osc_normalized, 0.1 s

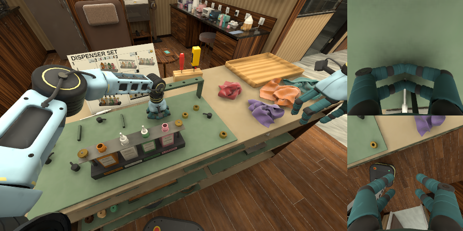R 442 -350 257, 0 0 -100, 19 -98 0, 43, tips 19 -30 131, 19 30 131, -19 30 131, -19 -30 131. L 588 149 8, 6 2 -100, -37 93 0, 0, tips 19 5 107, 19 -6 107, -19 -6 108, -19 6 108. Base. Camera 134 9 546, 66 9 -75, 13 -99 0

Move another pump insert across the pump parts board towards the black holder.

[-0.003, 0.000, 0.001, 0.000, 0.000, 0.000, 0.21, 0.000, 0.000, 0.000, 0.000, 0.000, 0.000, 0.000, 0.000, 0.000, 0.000, 0.000, 0.000, 0.001, 0.002, 0.005, 0.010, -0.021, -0.008, 1.00, 0.000, 0.000, 0.000, 0.000, 0.007, -0.003, 0.000, 0.007, -0.006, 0.000, -0.006, -0.005, 0.000, 0.000, 0.000]
